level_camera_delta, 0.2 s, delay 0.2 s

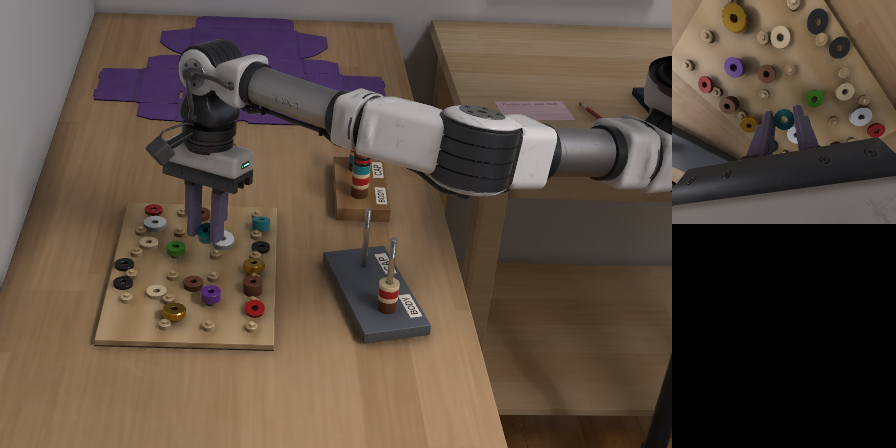R -125 801 1270, -2 99 -12, -89 4 46, 25. Base. Camera 866, 3 52 85, 100 -6 0

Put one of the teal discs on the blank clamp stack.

R509488495498503500494
